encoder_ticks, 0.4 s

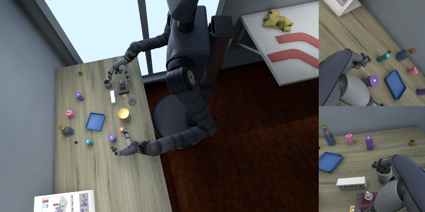R joints 8 20 -38 127 15 -65 67, 432 19 109, 4 68 -73, 100 -5 0, 96, tips 15 -12 123, 24 106 124, 6 106 125, -10 41 66, -21 39 59. L joints -33 19 48 126 72 -58 61, 372 417 147, 64 -70 -32, -58 -71 40, 96, tips 15 12 123, 21 -106 124, 4 -106 125, -13 -107 122, -28 -104 102. Torso joints 716. Base. Camera 120 673 1107, 5 -43 -90, -100 -4 -3
2142,2278,1620,3489,2218,1313,2811,96,15,-12,123,24,106,124,6,106,125,-10,41,66,-21,39,59,1674,2259,2595,3477,2867,1383,2741,96,15,12,123,21,-106,124,4,-106,125,-13,-107,122,-28,-104,102,716,0,0,2048

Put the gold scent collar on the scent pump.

2314,2305,1622,3369,2358,1270,2694,67,15,8,125,23,88,126,6,89,125,-10,41,66,-21,39,59,1674,2259,2595,3477,2867,1383,2741,96,15,12,123,21,-106,124,4,-106,125,-13,-107,122,-28,-104,102,716,0,0,2048
